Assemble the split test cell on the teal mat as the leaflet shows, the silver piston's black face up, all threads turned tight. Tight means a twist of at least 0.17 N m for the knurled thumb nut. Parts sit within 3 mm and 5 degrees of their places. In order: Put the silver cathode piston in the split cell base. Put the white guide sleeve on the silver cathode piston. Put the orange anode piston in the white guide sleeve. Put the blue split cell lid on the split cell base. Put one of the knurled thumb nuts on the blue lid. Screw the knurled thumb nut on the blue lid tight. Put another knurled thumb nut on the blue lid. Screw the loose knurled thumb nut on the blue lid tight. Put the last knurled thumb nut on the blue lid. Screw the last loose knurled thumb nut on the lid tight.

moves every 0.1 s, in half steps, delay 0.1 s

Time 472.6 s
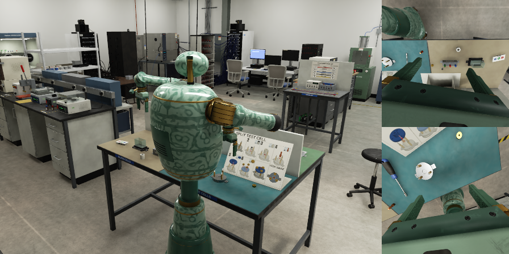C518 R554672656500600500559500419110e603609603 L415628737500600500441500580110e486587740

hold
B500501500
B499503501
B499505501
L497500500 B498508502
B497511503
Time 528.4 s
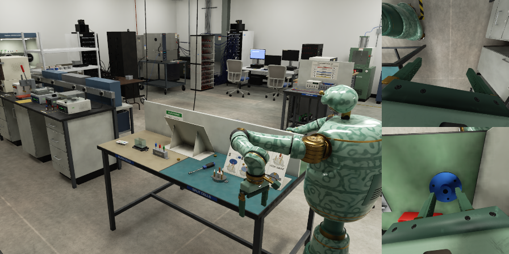C518 R671725729500600500452500412048e726636695 L562664494500600500419500441110e557616566

R500526500
R501516499
hold
hold
hold
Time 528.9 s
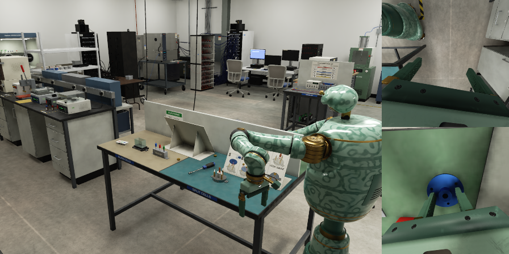C518 R671729729500600500452500412048e724640694 L562664494500600500419500441110e557616566

R500500500500500500474
hold
hold
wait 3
R500474500500500500490
R500448500
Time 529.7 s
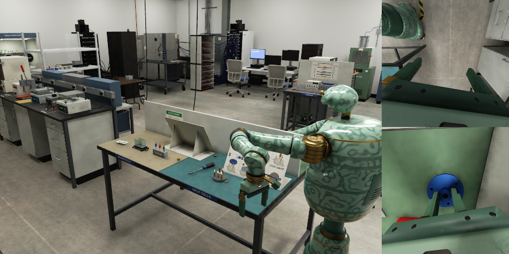C518 R671729729500600500452500412029e724640694 L562664494500600500419500441110e557616566

R500418500
R501404499
R508392501
R523394501
R552410505497498500500
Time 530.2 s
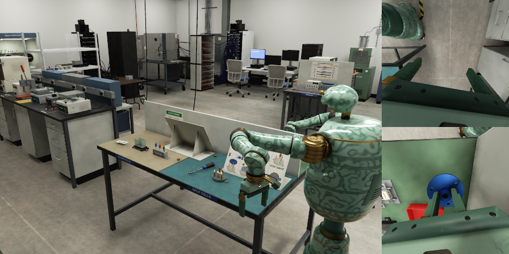C518 R671709729500600501452501412029e730628696 L562664494500600500419500441110e557616566

R582438505497496500500
R601464496500496500500
R607478483500494500500
R596484455499494499500
R581488429499494499500
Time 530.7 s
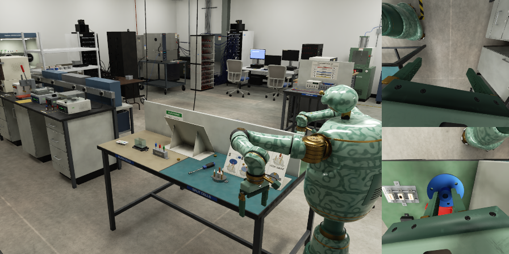C518 R692695728500600501455501411029e752619693 L562664494500600500419500441110e557616566

R571488411499492499500
R569488409497490500500
R577488418497486500500
R589490432497484500500
R600492444499480499500
